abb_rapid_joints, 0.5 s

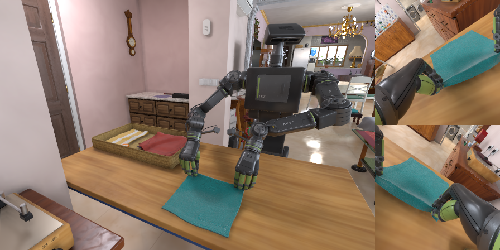R joints 36 36 -36 88 37 -62 30, 589 -237 855, 4 13 -99, 100 3 5, 2, tips 16 32 125, 21 48 125, 4 50 125, -13 47 122, -27 49 110. L joints 75 8 -99 72 39 -58 86, 590 -53 857, 4 -13 -99, -100 1 -5, 0, tips 16 -35 125, 22 -49 125, 4 -50 125, -13 -47 122, -28 -49 110. Torso joints 446. Base. Camera 1214 57 1295, -84 -44 -31, -46 89 -1
T_ROB_R: MoveAbsJ [36.4,36.4,-35.5,88.0,36.5,-61.8,29.8], vmax, fine, tool0;
T_ROB_R: g_MoveTo 1.8;
T_ROB_R: Set_thumb [15.6,32.5,125.1];
T_ROB_R: Set_index [21.3,48.5,124.9];
T_ROB_R: Set_middle [4.2,50.0,125.5];
T_ROB_R: Set_ring [-12.8,47.2,121.6];
T_ROB_R: Set_little [-27.4,49.1,109.6];
T_ROB_L: MoveAbsJ [75.5,7.8,-98.8,72.3,39.2,-58.0,85.5], vmax, fine, tool0;
T_ROB_L: g_MoveTo 0.0;
T_ROB_L: Set_thumb [16.0,-34.9,125.2];
T_ROB_L: Set_index [21.5,-49.1,125.3];
T_ROB_L: Set_middle [4.0,-49.6,124.7];
T_ROB_L: Set_ring [-12.9,-46.9,121.7];
T_ROB_L: Set_little [-28.0,-48.7,109.6];
Set_torso [445.9];
Set_base [0.0,0.0,0.0];

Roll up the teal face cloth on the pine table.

T_ROB_R: MoveAbsJ [39.9,37.9,-34.2,97.4,37.8,-72.4,34.0], vmax, fine, tool0;
T_ROB_R: g_MoveTo 0.0;
T_ROB_R: Set_thumb [16.6,52.8,119.2];
T_ROB_R: Set_index [20.3,40.5,121.9];
T_ROB_R: Set_middle [4.3,45.1,123.4];
T_ROB_R: Set_ring [-12.6,46.9,121.1];
T_ROB_R: Set_little [-27.4,49.4,109.6];
T_ROB_L: MoveAbsJ [81.9,13.0,-96.8,83.3,44.1,-64.5,85.4], vmax, fine, tool0;
T_ROB_L: Set_thumb [16.9,-54.6,118.3];
T_ROB_L: Set_index [20.3,-40.8,122.0];
T_ROB_L: Set_middle [4.5,-46.8,123.4];
T_ROB_L: Set_ring [-12.8,-46.8,121.7];
T_ROB_L: Set_little [-27.9,-48.7,109.6];
Set_base [0.1,-0.1,0.0];
